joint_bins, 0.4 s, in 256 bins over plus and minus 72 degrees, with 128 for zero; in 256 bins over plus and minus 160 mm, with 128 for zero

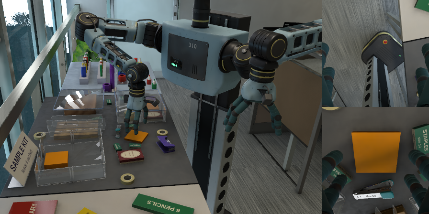R joints 102 36 -122 140 77 -67 75, 267 -103 857, 0 -1 -100, 88 48 0, 81, tips 19 -48 131, 19 49 131, -19 49 131, -19 -48 131. L joints 45 130 -33 135 -58 83 -30, 272 391 1063, 0 0 -100, 67 -74 0, 112, tips 19 66 131, 19 -66 131, -19 -66 131, -19 66 131. Torso joints 683. Base. Camera 964 740 1451, -64 -65 -42, -73 69 4

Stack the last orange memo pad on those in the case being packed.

123 124 123 124 120 132 130 192 128 127 128 128 129 128 128 130 128 128 127 128 128 128 128 128 128 128 128 255 128 128 128 128 128 128 128 128 128 128 128 128 128 128 128 128
